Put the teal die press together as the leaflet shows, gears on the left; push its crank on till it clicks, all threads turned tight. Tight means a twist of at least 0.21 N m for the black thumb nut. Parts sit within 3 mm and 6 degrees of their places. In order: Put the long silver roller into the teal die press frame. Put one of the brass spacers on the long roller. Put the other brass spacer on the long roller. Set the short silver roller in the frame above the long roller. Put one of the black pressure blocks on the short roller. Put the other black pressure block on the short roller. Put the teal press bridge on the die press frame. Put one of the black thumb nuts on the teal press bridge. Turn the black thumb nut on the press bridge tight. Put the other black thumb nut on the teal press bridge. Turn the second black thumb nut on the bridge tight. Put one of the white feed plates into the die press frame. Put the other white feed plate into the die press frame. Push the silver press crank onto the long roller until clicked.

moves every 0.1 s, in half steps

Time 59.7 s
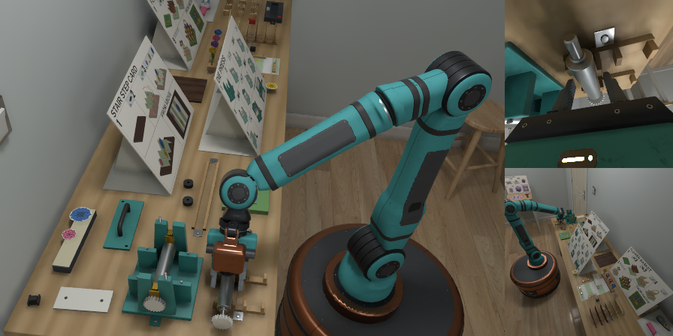C542 R504741415494584446599500490052

R502502500
hold
hold
R502498500500500500460
R502498500500500500460
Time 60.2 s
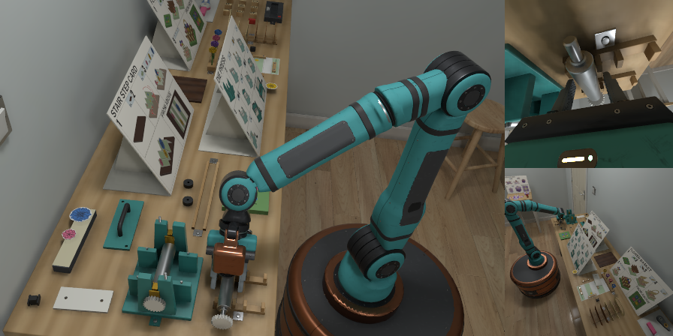C542 R504742415494584446599500490048

R502498500500500500460
R500498500500500500468
hold
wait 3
R500472500
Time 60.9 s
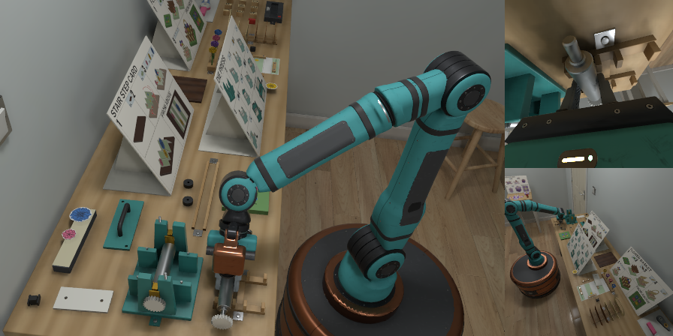C542 R504742415495584446599500490031

R498444500
R488410501
R474388505
R458374506
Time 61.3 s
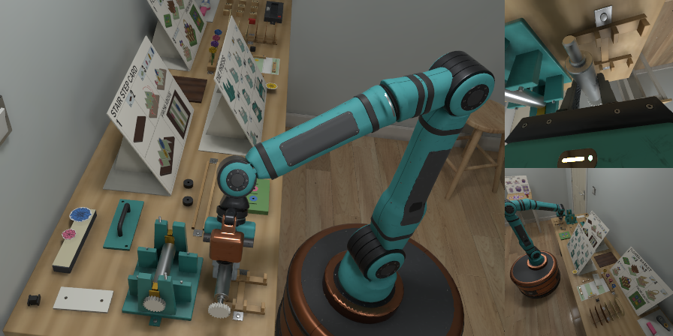C542 R503731415495584446599500490031

R444368508
R435368509
R425376510
R409396511
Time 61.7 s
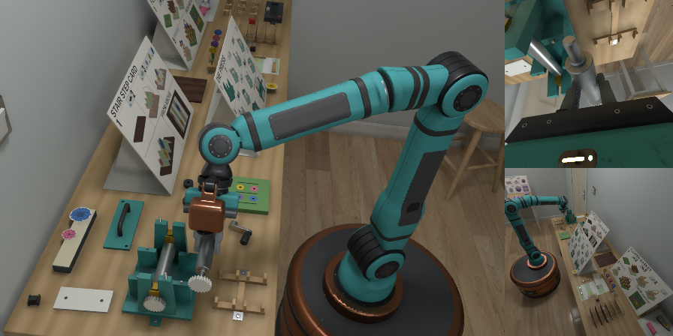C542 R490707417495584446599500490031

R395424511
R387474511
R391518511
R423548510
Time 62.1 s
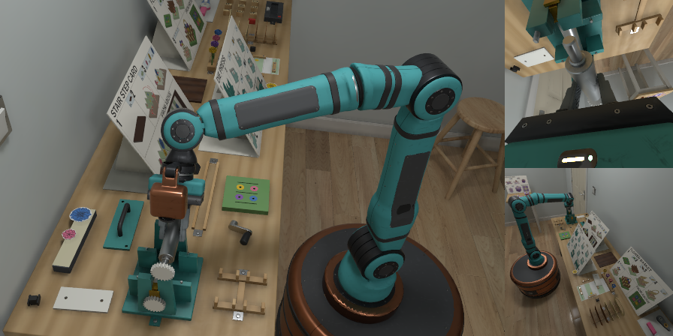C542 R471704418495584446600499490031

R456552506
R488536503
hold
hold
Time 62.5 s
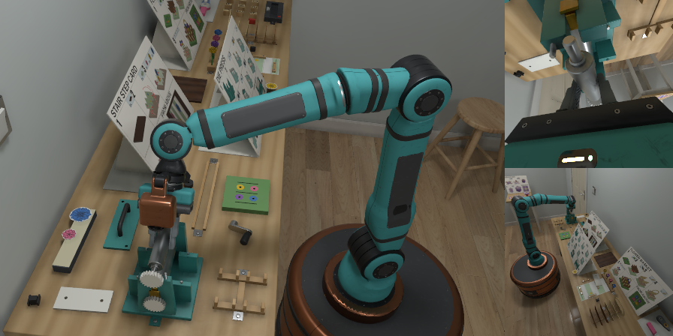C542 R468710419495584446599500490031

hold
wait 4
R502502502498500500500
R502508502
R502514502
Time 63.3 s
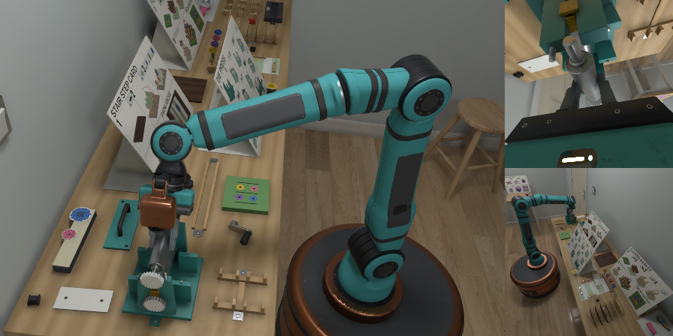C542 R468712419495584446599500490031

R502516500498500500500
R502516500
R502516500
R502522502
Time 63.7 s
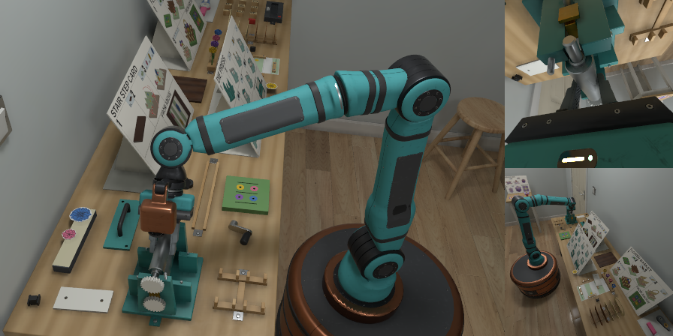C542 R468715419495584446599500490031

R502530502
R502532502
R502524502
R502510502
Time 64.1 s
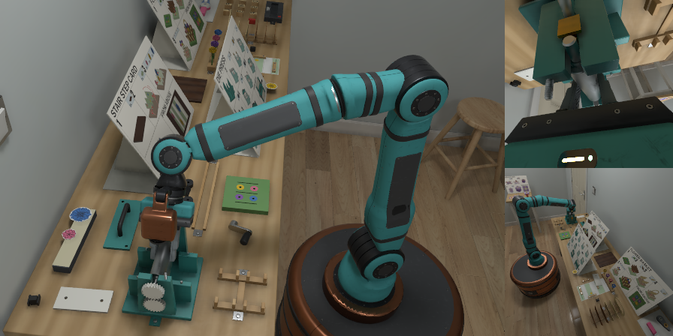C542 R468721419495584446599500490031

R502502502
hold
hold
R502500500500500500510
R502500500500500500509
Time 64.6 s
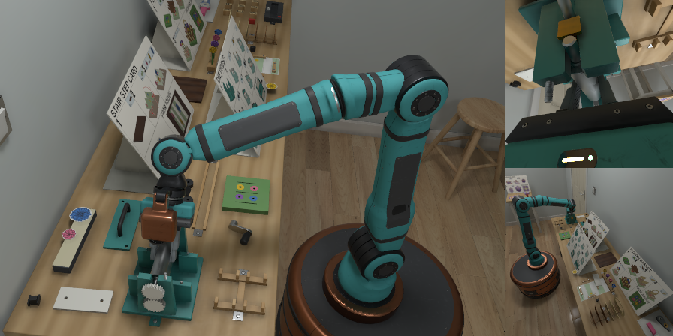C542 R468721419495584446599500490039

hold
hold
hold
hold
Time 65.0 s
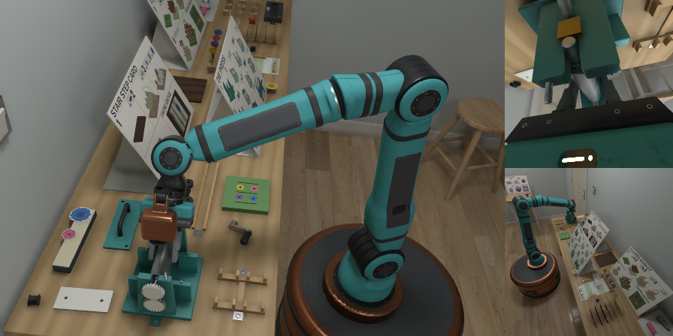C542 R468722419495584446599500490040

hold
R502474500
R502446502
R505420510500502500500
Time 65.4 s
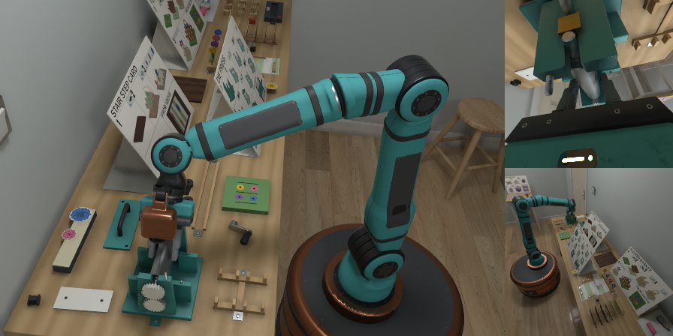C542 R468718419495584446599500490040

R512414523500508500500
R530426553498518500500
R546442585498530500500
R558458611498538500500
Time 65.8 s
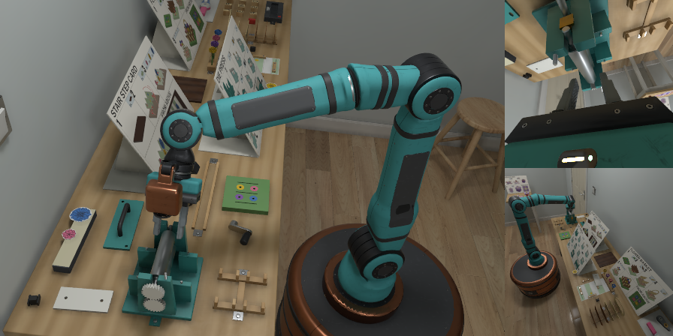C542 R472706426490583446598499481040

R562466621498542500500
R562472624500544500500
R563474625501544502500
R565476627501544502500
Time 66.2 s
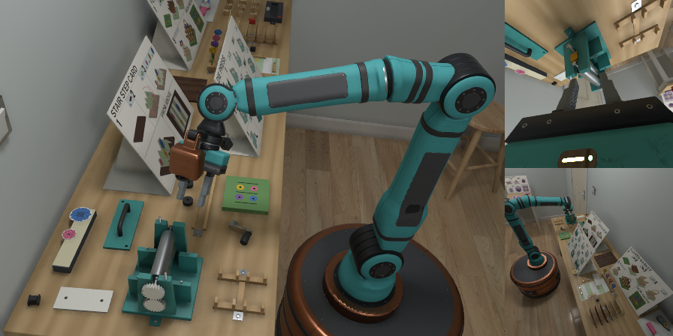C542 R482701447477583449590499457040

R566474626501544502500
R566474628500544500500
R566474629500544500503
R561478631501544502500
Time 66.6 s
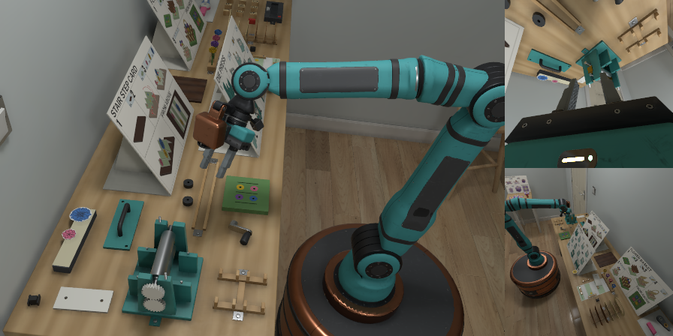C542 R493697469464582456577499436042

R559478633501546502500
R556482634501546501500
R554484636501546501500
R550488640502546501500
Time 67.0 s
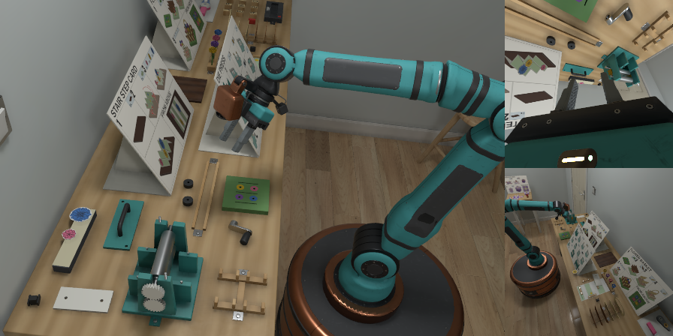C542 R502693491453581466557499418043

R547490643502546501500
R543494645502548501500
R541496647502548501500
R539498647502548501500
